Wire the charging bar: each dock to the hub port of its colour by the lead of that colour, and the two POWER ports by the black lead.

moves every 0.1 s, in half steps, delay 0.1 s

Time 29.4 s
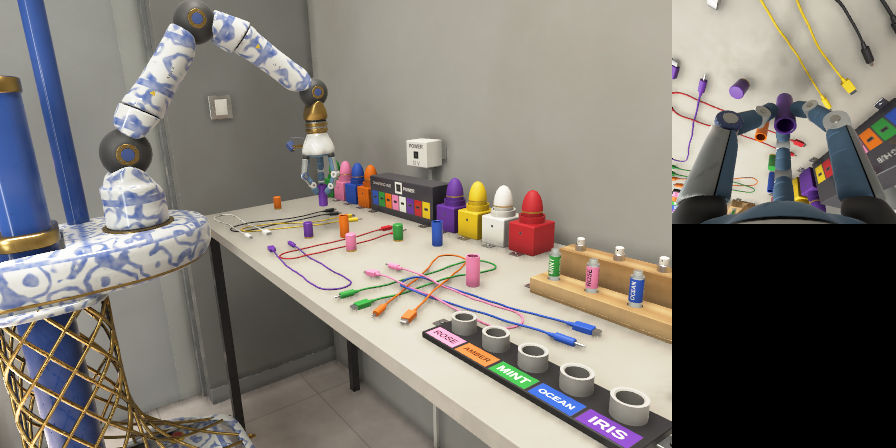C515 R484559575500600500586500551019t500484647i516508648m484508648e421454546

R449488594
R449494598
R449498598
R447500600
R447500598
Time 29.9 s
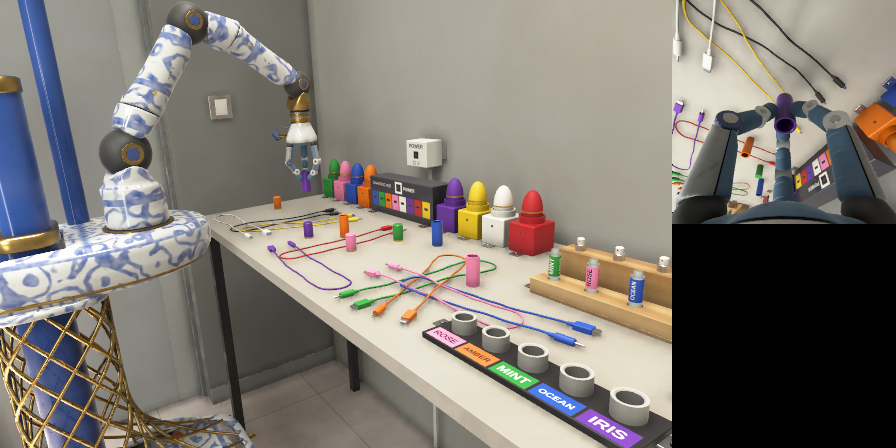C515 R470554602500600499586501550019t500484647i516508648m484508648e415455557

R447500598
R447502598
R449502598
R447502598502498500500
R447504598
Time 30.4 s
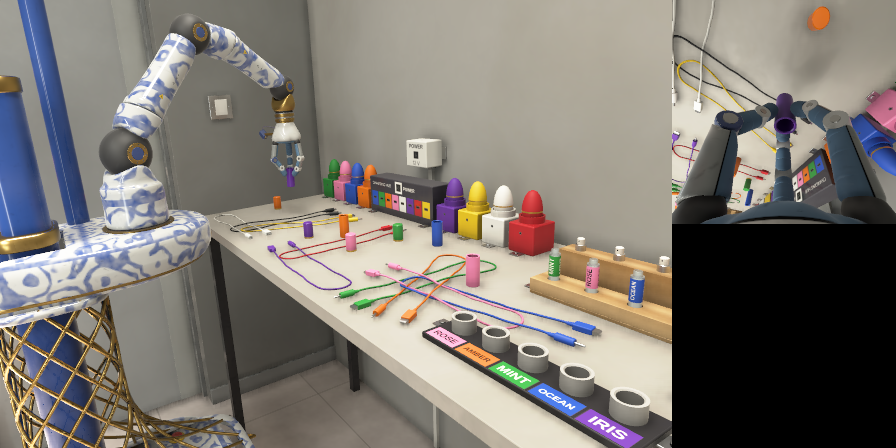C515 R456554628500600499586501550019t500484647i516508648m484508648e411460570

R447506596
R449510596
R452520592
R460544574
R471564553
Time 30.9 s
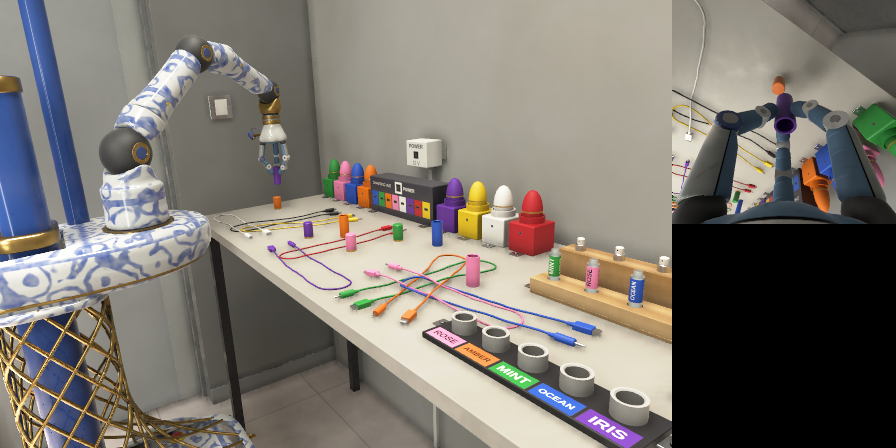C515 R442558653499600499586501551019t500484647i516508648m484508648e409473585

R487562525
R498544508
R500524498
hold
hold
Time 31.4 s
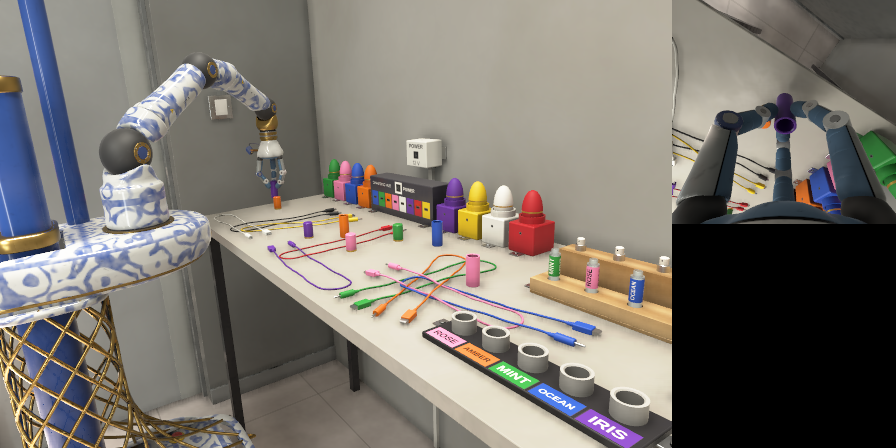C515 R440570658499600500586501551019t500484647i516508648m484508648e409478589

hold
R506506496
R510514494
R510522494500500498500
R508526494
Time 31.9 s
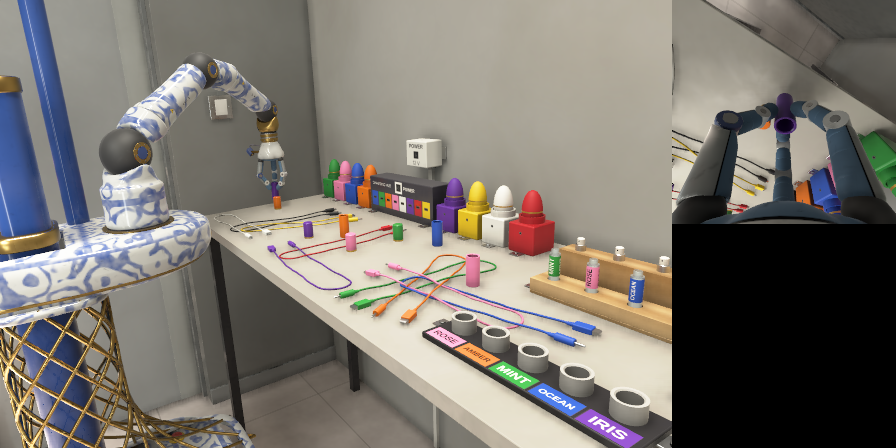C515 R441572657499600500586501551019t500484647i516508648m484508648e410479589

R504524496
R504520498
R500514500
R500510500
hold
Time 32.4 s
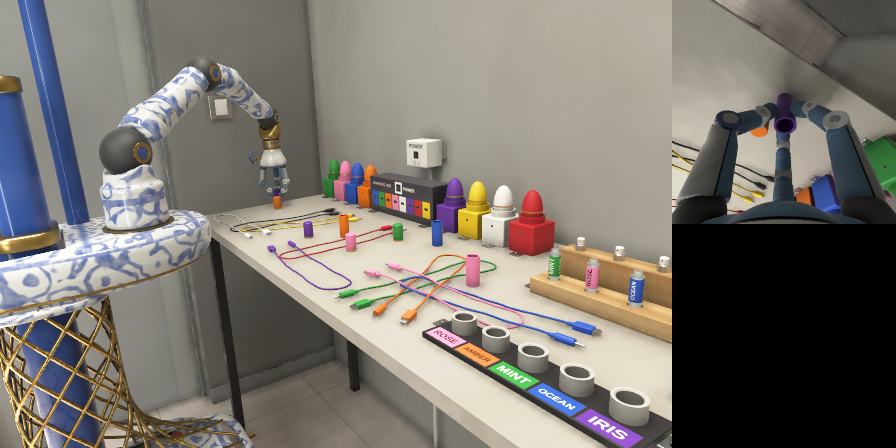C515 R442577657500600500586500551019t500484647i516508648m484508648e411481590

hold
Rt500489500i509506500m491506500
Rt500481498i512507499m488507499
Rt500485495i511507497m489507497
Rt500482498i514508499m486508499
Rt500493501i508505500m492505500
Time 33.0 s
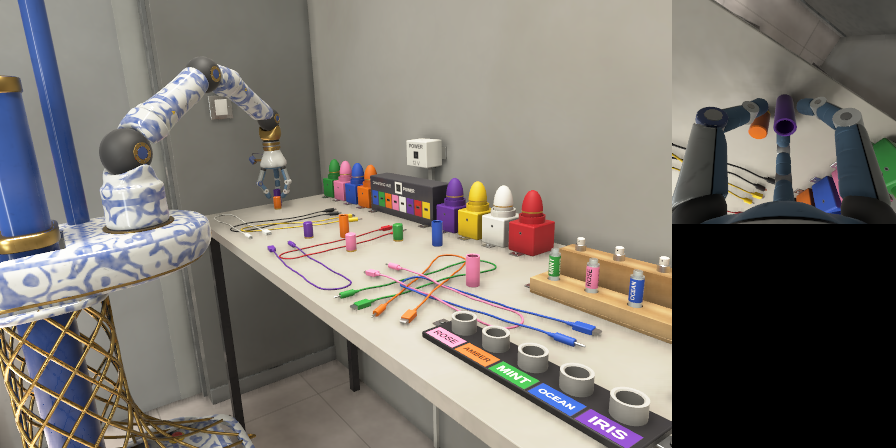C515 R442578657500600500586500551045t500468644i526514646m474514646e411481590

Rt500498503i504503501m496503501
hold
Rt500503501m501500500
Ri499500500
hold
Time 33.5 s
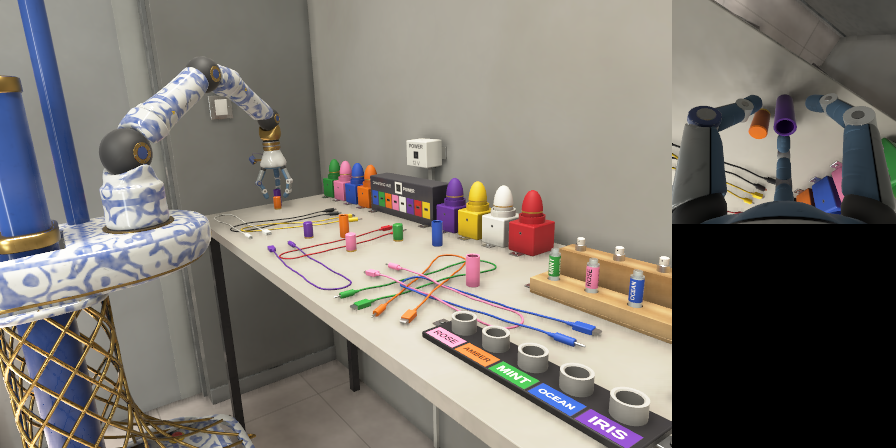C515 R442578657500600500586500551056t500464647i531518646m468518647e411481590

hold
R500474500500502500500
R500448494500504500500
R507428470500506500500
R519426443500510500500
R530442415500512500500
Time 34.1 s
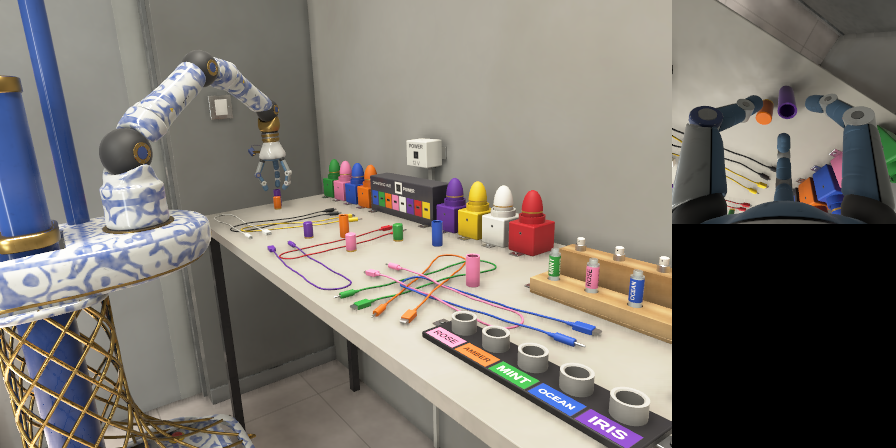C515 R443567653501600500588499548056t500464647i531518646m469518647e409472583

R537466396500514500500
R539484388500516502500
R540492386498518502500
R540496386498518500500
R538500386498518500500
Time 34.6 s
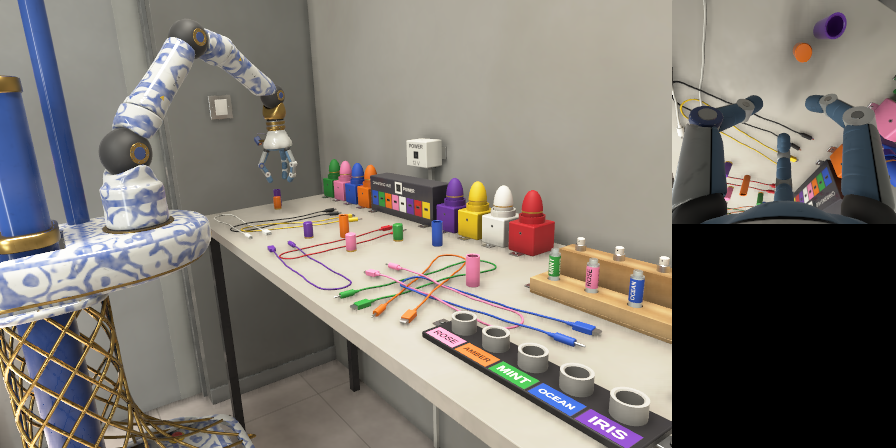C515 R453560625500600501594499535056t500464647i531518646m469518647e410457566

R540502384498518500500
R537502388498518502500
R537504388498518500500
R540504386498518500500
R539506388500516500500
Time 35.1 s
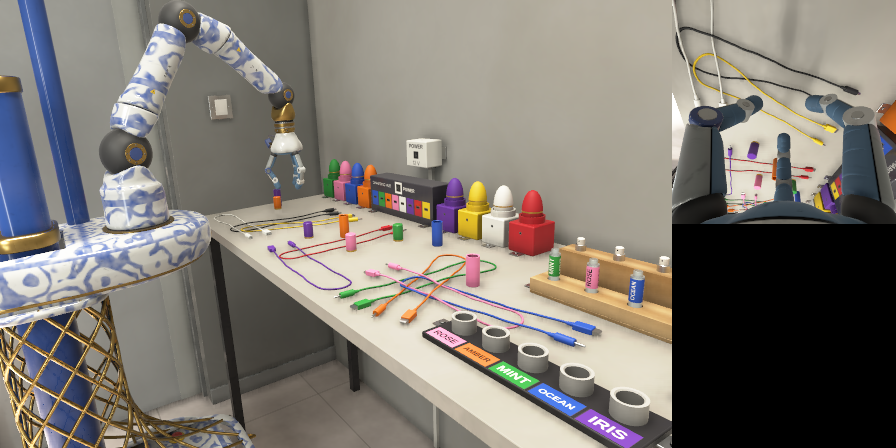C515 R463561595501600500598499520056t500464647i531518646m469518647e410451553

R540508386500516500500
R537508388498516500500
R537512390498514500500
R535524396498512500500
R533534403498512500500
